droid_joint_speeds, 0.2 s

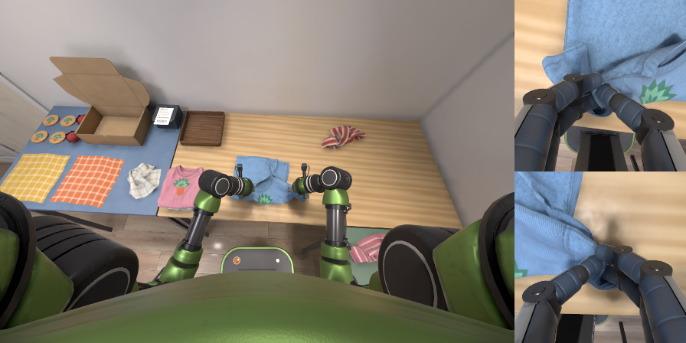R joints 5 -17 124 41 -98 85, 397 -174 86, 24 0 -97, 6 -100 2, 0, tips 0 -6 145, 12 3 147, -12 6 147. L joints -21 -17 127 32 -82 109, 387 57 106, 27 1 -96, 0 -100 0, 0, tips 0 4 146, 12 -7 147, -12 -6 147. Torso joints 667. Base. Head 0 63. Camera 95 0 852, 45 0 -89, 0 -100 0

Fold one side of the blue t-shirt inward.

[0.01, -0.01, 0.03, 0.02, -0.02, 0.07, 1.00, 0.000, 0.000, 0.000, 0.000, 0.000, 0.000, 0.000, 0.000, 0.000, 0.02, -0.01, 0.01, 0.03, -0.02, 0.03, 1.00, 0.000, 0.000, 0.000, 0.000, 0.000, 0.000, 0.000, 0.000, 0.000, 0.000, 0.000, 0.000, 0.00, 0.00, 0.00]
